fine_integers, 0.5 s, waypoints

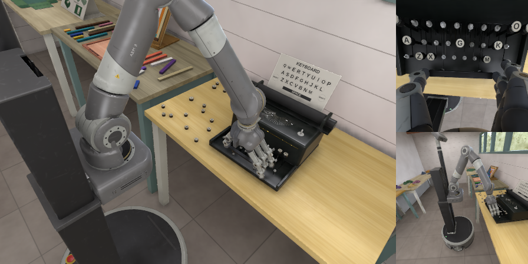R 474 -217 63, 21 0 -98, 7 -100 1, 145, tips 0 -87 176, 30 95 176, 0 81 178, -30 95 176. Base. Camera -136 -576 784, 52 53 -67, 74 -67 5
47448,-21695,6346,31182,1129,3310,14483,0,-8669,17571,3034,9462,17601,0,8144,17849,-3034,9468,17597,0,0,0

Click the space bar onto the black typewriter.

47491,-21748,5564,31198,1152,3331,13021,0,-7652,17920,3034,9427,17616,0,6781,18142,-3034,9431,17613,-3,0,4
